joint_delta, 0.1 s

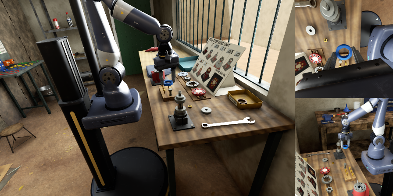R joints 12 6 117 0 58 -112, 329 -53 174, 0 0 -100, -98 -19 0, 50. Torso joints 501. Base. Camera 194 -766 491, 3 87 -48, 99 -10 -12

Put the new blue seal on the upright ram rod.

R577505438496560422489 B500500500
